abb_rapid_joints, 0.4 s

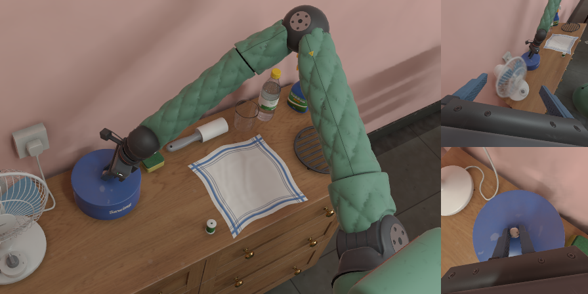R joints -50 123 23 114 -115 33 62, 773 -436 105, 51 5 -86, 10 -100 0, 20. L joints 78 24 -39 81 102 -87 116, 890 30 527, 3 -82 -57, -86 27 -43, 110. Torso joints 658. Camera 404 420 1476, 5 -61 -79, -96 -23 12
T_ROB_R: MoveAbsJ [-49.9,123.4,23.4,113.6,-115.0,32.6,61.6], vmax, fine, tool0;
T_ROB_R: g_MoveTo 20.2;
T_ROB_L: MoveAbsJ [77.9,23.5,-38.7,81.0,101.5,-87.2,115.9], vmax, fine, tool0;
T_ROB_L: g_MoveTo 110.0;
Set_torso [657.7];

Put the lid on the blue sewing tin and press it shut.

T_ROB_R: MoveAbsJ [-49.3,123.4,23.1,113.7,-113.6,32.6,60.6], vmax, fine, tool0;
T_ROB_R: g_MoveTo 43.2;
T_ROB_L: MoveAbsJ [77.8,23.6,-38.7,81.3,101.6,-87.2,116.0], vmax, fine, tool0;
